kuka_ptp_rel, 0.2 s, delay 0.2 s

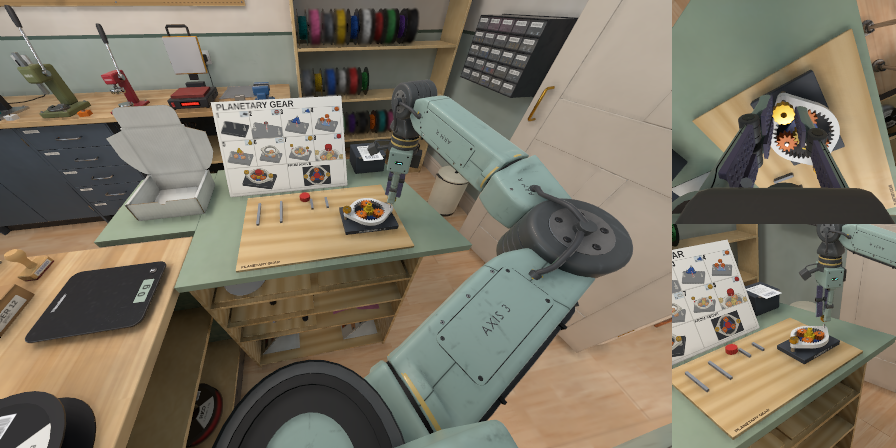R joints 77 104 -81 83 -76 100 -47, 694 -307 100, 0 0 -100, -83 56 0, 24. Torso joints 618. Camera 235 -20 491, 69 -18 -70, -25 -97 0

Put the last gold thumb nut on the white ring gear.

PTP_REL {A1 0.15, A2 -0.40, A3 -0.29, A4 0.41, A5 -0.32, A6 -0.41, A7 0.12}
GRIP(18.7)
